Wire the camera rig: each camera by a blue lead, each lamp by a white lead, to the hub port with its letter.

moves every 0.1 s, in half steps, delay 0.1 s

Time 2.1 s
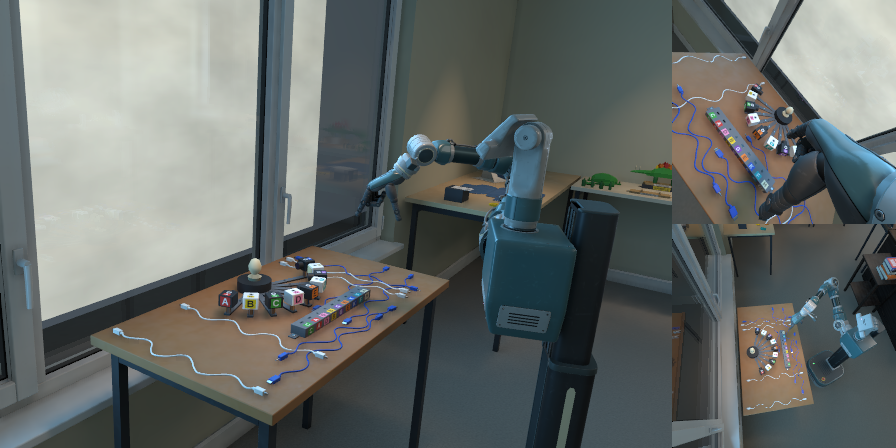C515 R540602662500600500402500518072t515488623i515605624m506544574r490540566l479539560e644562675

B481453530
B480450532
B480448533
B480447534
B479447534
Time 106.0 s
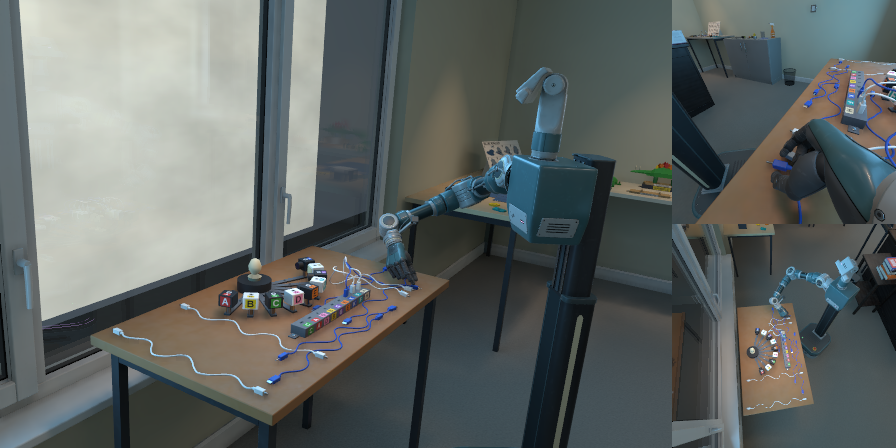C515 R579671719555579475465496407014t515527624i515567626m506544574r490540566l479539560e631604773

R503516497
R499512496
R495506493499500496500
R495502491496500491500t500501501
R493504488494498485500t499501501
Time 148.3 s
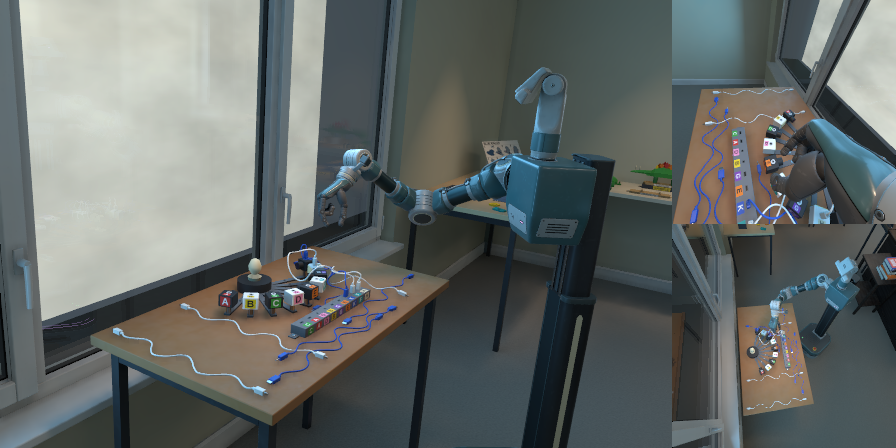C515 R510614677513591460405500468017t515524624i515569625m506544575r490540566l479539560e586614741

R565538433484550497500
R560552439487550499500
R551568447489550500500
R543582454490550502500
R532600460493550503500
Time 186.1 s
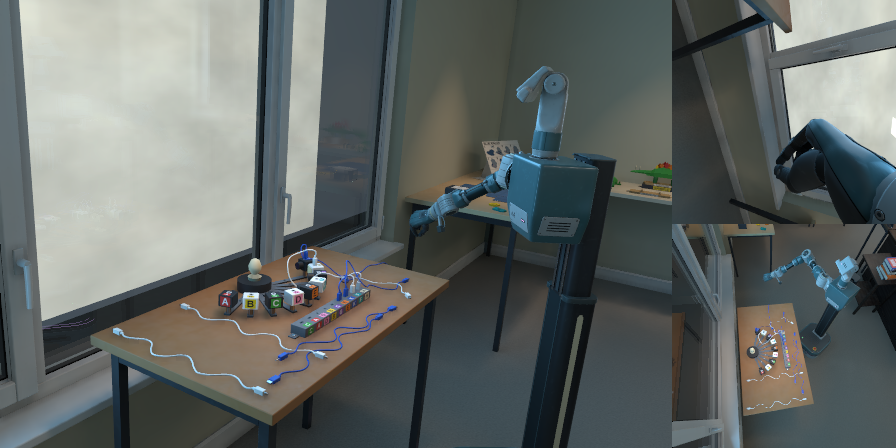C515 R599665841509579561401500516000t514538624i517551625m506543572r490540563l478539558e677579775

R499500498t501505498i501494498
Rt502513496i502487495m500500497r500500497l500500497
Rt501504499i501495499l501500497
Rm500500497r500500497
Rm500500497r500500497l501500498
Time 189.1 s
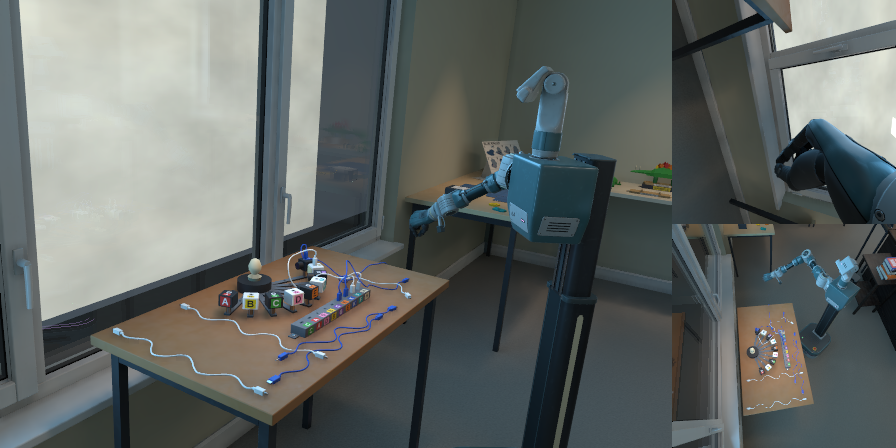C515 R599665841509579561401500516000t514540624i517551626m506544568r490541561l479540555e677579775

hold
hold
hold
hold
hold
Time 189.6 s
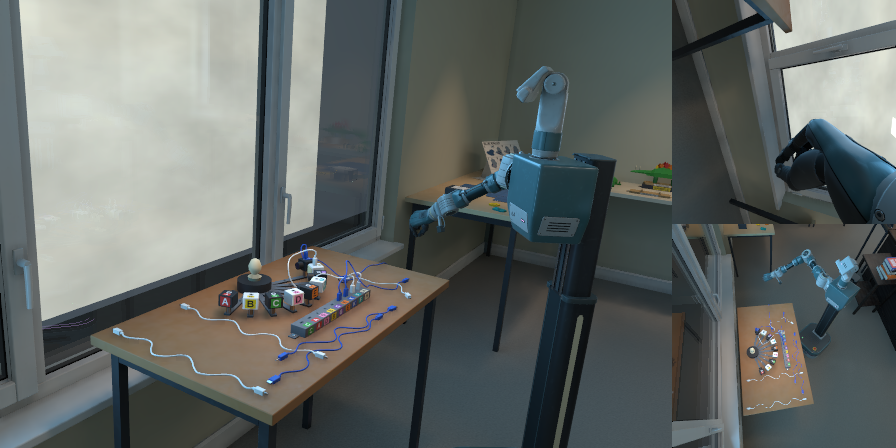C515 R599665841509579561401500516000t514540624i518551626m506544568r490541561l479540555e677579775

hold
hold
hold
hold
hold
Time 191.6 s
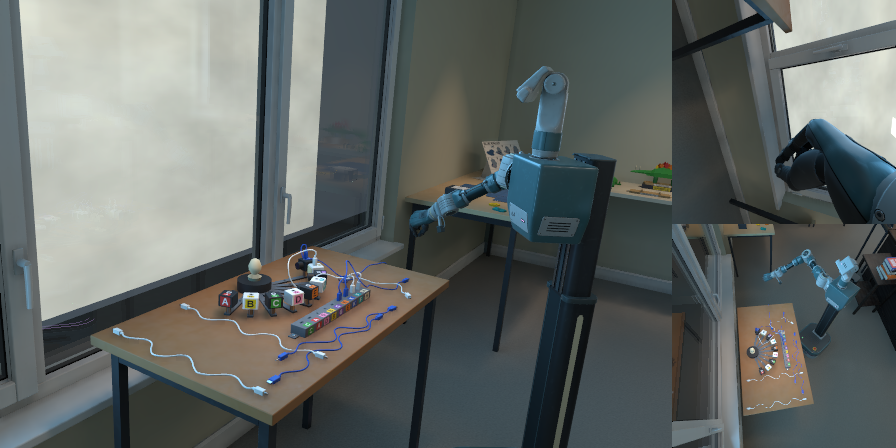C515 R599665841509579561401500516000t514540624i518551626m506544568r490541561l479540555e677579775

hold
hold
hold
hold
hold
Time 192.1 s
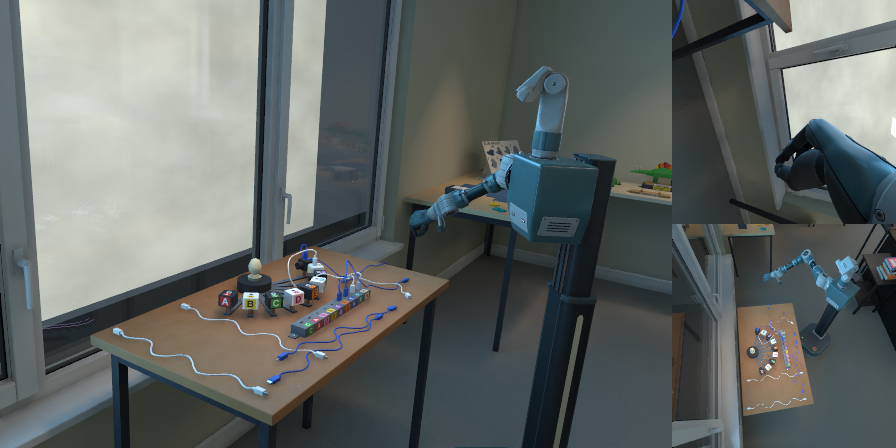C515 R599665841509579561401500516000t514540624i518551626m506544568r490541561l479540555e677579775

hold
R489486481494502502500
R476472460488506502500t501499499i500501500m500500501r500500501l500500501
R462462437482510503500t500490500i498511501m500499503r500500502l500500502
R451458420478512504500t500484501i498519501m500499505
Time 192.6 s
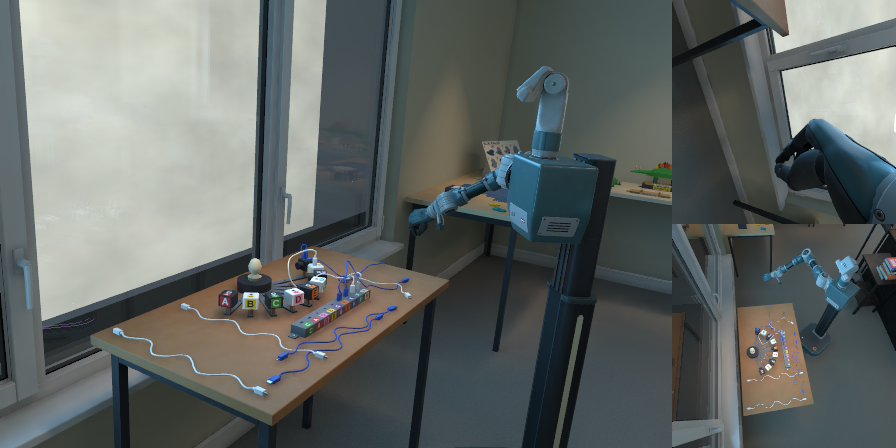C515 R597663837510581557402499518000t514540623i518552626m506544569r490541561l479540555e677576775

R439462405475512507500t500485501i498518500m500500505r500500502l500500502
R434472397475514507500m500500502r500500502e479498508
R432488391475514507500m500500501l500500502e474510510
R431498389475512507500t500499500r499500502l500499501e462516512
R433510389477512507500
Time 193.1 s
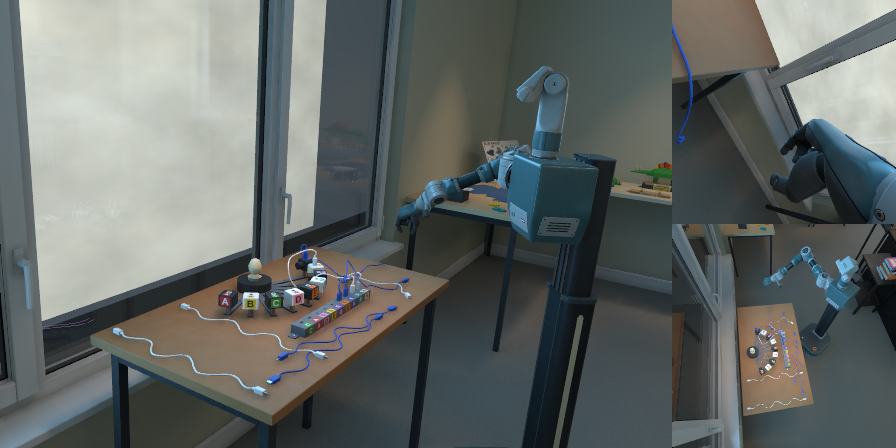C515 R582655812511592537404499529019t515523624i515571626m506543574r490541564l479540558e672572777

R434516392479510508500t500501500r500499501l500499501
R440524403483508506500r500499501
R450526416487508505500i499499500
R460524434491506505500
R472520453493504505500i500499500
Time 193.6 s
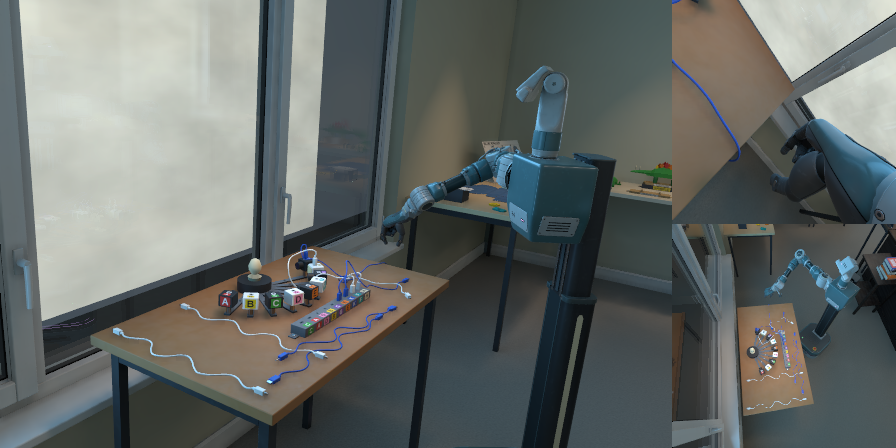C515 R566660785508598520407500538019t515524624i515571626m506543574r490540566l478539560e657574780

R486512473
hold
hold
hold
hold
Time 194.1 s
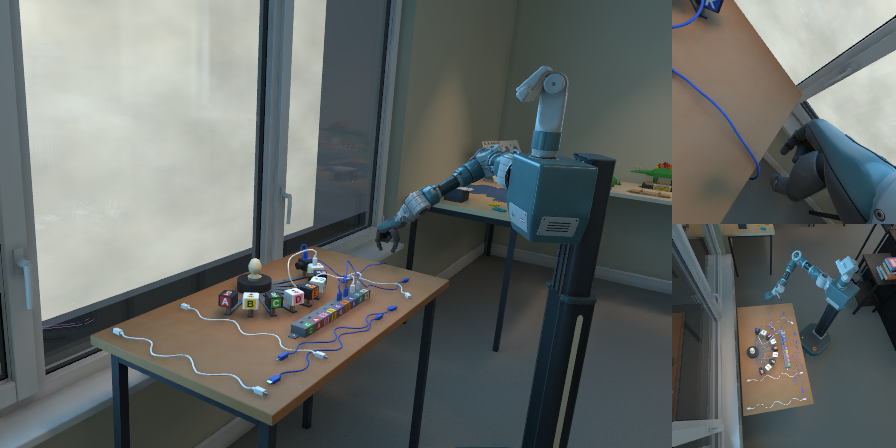C515 R562663779507598516408500539018t515524624i515571626m506543574r490540566l478539560e650574781

hold
hold
R502496499
hold
R501498497
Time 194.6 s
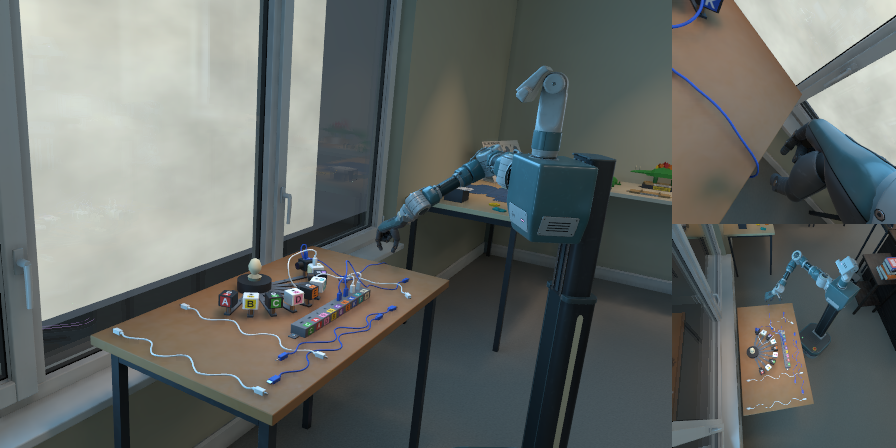C515 R562663779507598516408500539018t515524624i515571626m506543574r490540566l478539560e651574781

hold
hold
hold
hold
hold
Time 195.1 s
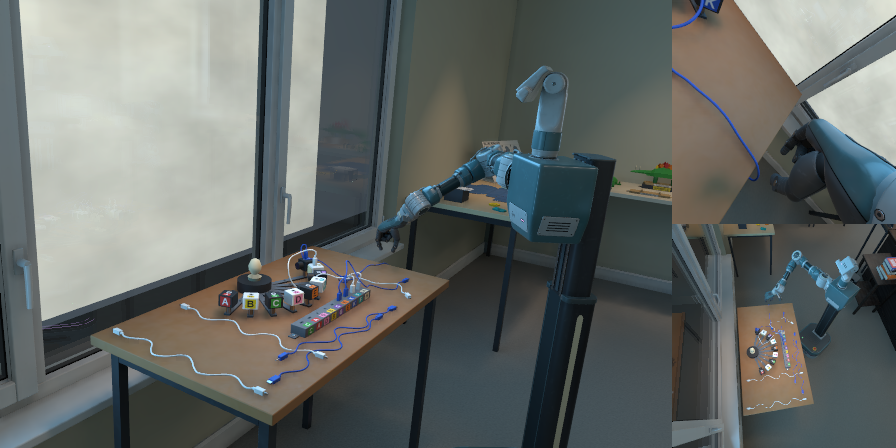C515 R562663779507598516408500539018t515524624i515571626m506543574r490540566l478539560e651574781

hold
hold
hold
hold
hold
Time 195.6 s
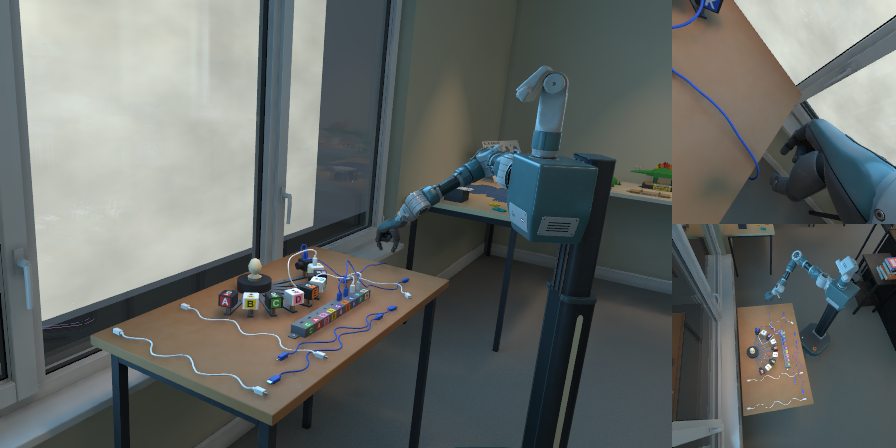C515 R562663779507598516408500539018t515524624i515571626m506543574r490540566l478539560e651574781

hold
hold
hold
hold
hold
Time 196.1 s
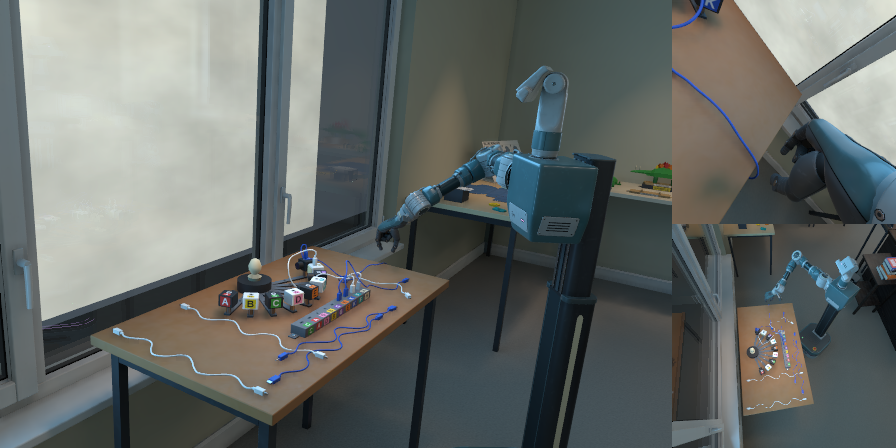C515 R562663779507598516408500539018t515524624i515571626m506543574r490540566l478539560e651574781

hold
hold
hold
hold
hold
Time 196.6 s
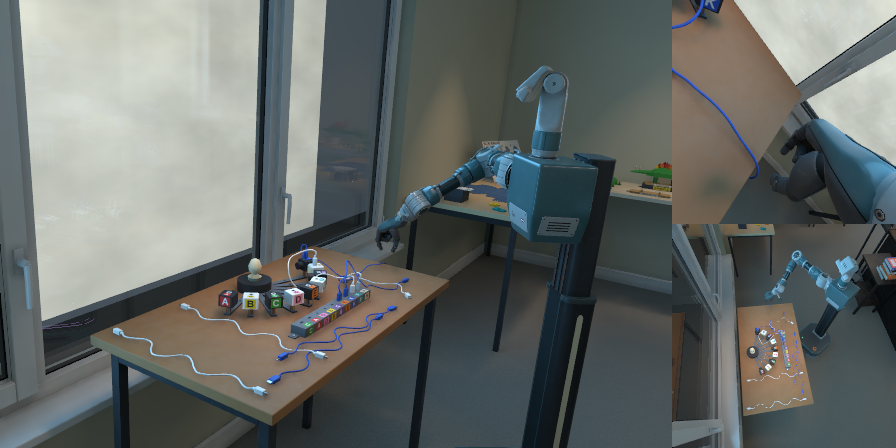C515 R562663779507598516408500539018t515524624i515571626m506543574r490540566l478539560e651574781

hold
hold
hold
hold
hold
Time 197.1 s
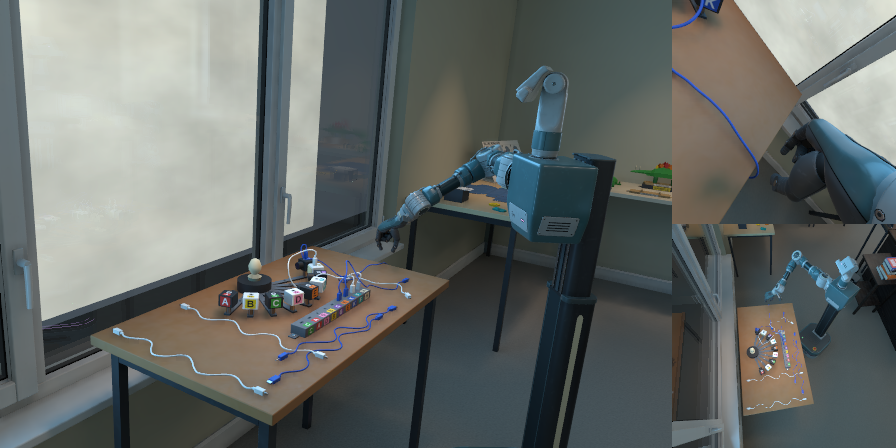C515 R562663779507598516408500539018t515524624i515571626m506543574r490540566l478539560e651574781

hold
hold
hold
R504520500493500503500e494494502
R506542504486500507500e488488502
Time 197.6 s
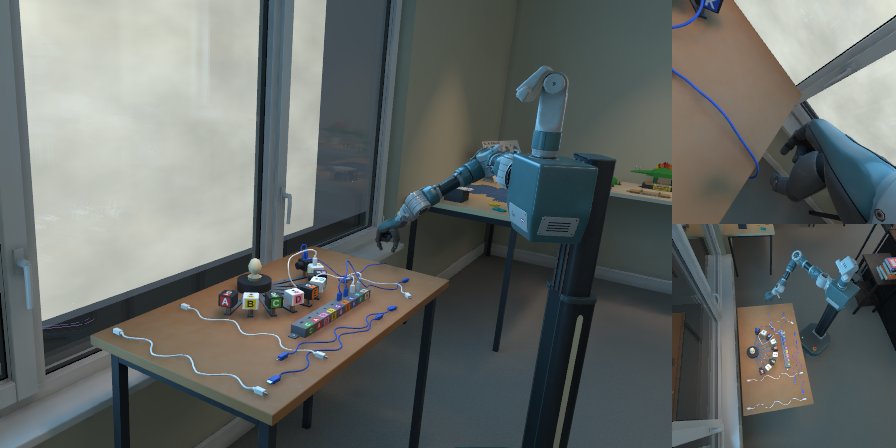C515 R562663779507598516408500539018t515524624i515571626m506543574r490540566l478539560e651574781

R507552508484500508500e482490503
R507550506484498508500e477494502
R504544500489498504500e473498502
R504536499496500501500e470500500
R501526497e472502500
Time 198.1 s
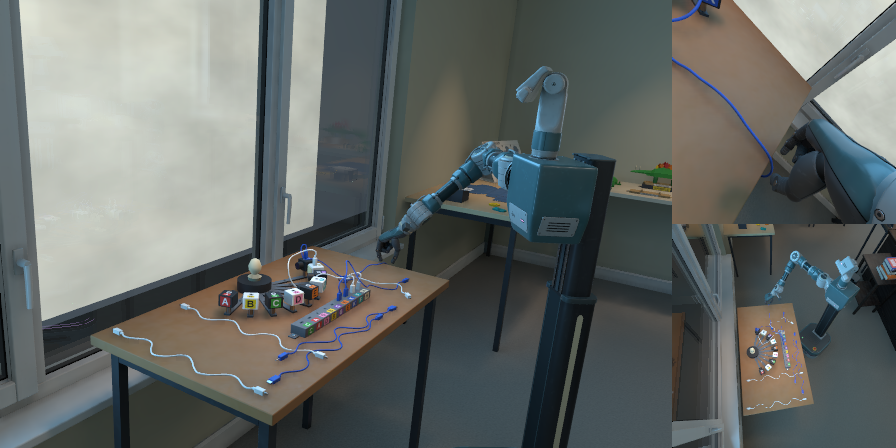C515 R563676780502600503408500539018t515524624i515571626m506543574r490540566l478539560e646572781

R501520497
R501512497
hold
R501500497
hold
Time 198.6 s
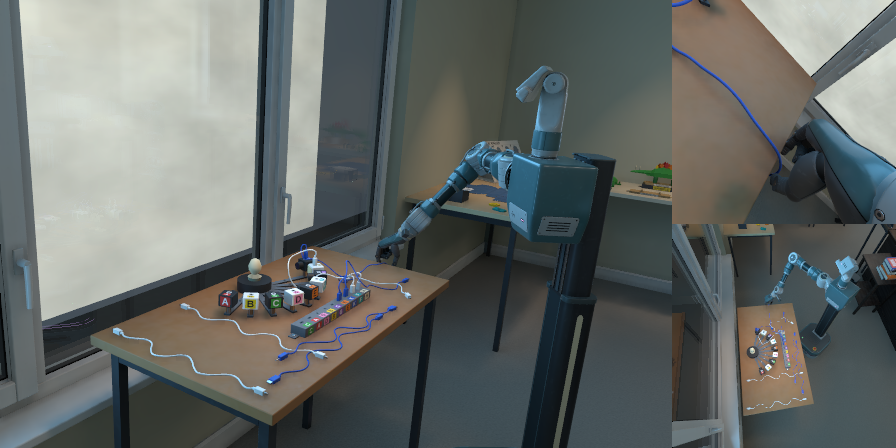C515 R563680780502600503408500539018t515524624i515571626m506543574r490540566l478539560e641573781

Ri500499499
hold
Rt500502500i500496500
Rt500504500i500497500
Rt500504500
Rt500504500i500496500
Rt500504500
Rt500504500
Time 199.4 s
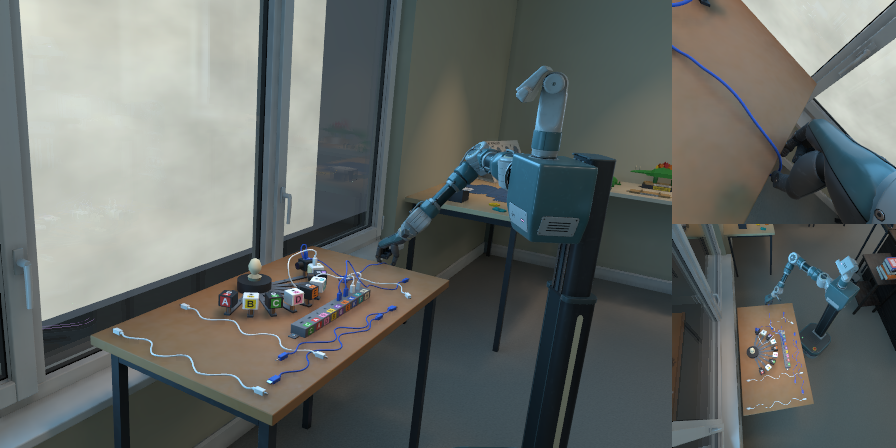C515 R563681780502600503408500539012t515528624i515567625m507543574r490540566l478539560e641573781

Rt500503500i501496500
Rt500503500i501496500
Rt500503500i501495500
Rt500504500i500495500
Rt500504500i500495500
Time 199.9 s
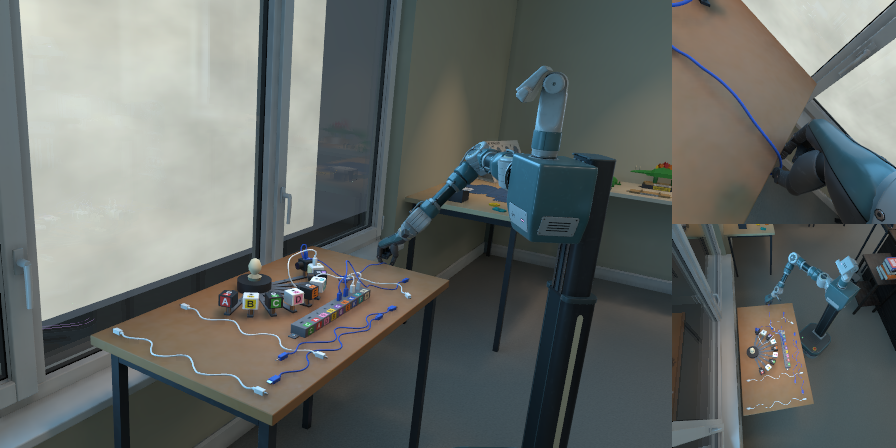C515 R563681780502600503408500539004t515533624i516561626m507543574r490540566l478539560e641573781

Rt500504500i501494500
Rt500504500i501494500
Rt500504500i501493499
Rt500504500i501493499
Rt500505500i501494499
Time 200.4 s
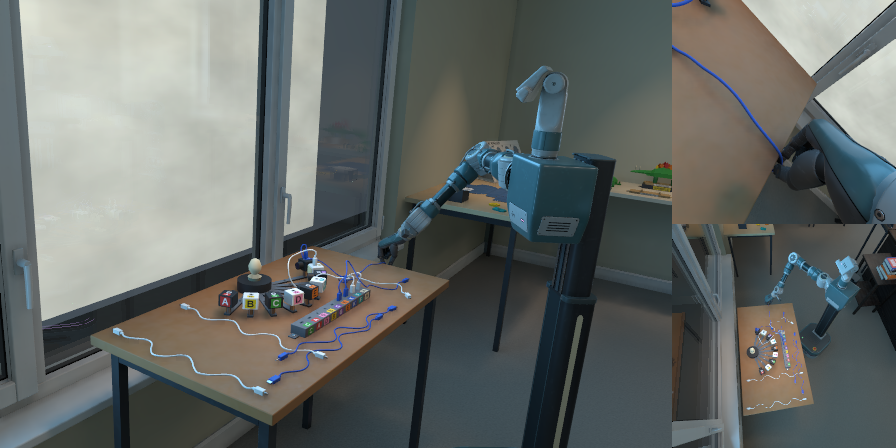C515 R563681780502600503408500539000t515538625i516554626m506543574r490540566l478539560e641573781

Rt500506500i501493498
Rt500508499
Rt500510497i501490497
Rt502521491i504479491m500500497r500500497l501500497
Rt502522490i505477490
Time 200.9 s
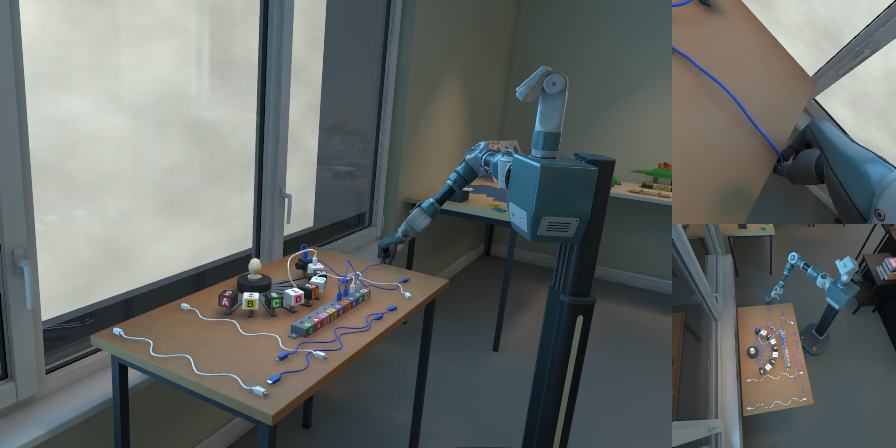C515 R563680780502600503408500539000t516540626i516553626m506543574r490540566l478539560e641573781

Ri504478490m500500497r500500497
Ri504480491m500500497r500500497l501501497
Rm500500497
Rm500500497r500500497
Rm500500497r500501497l500500498
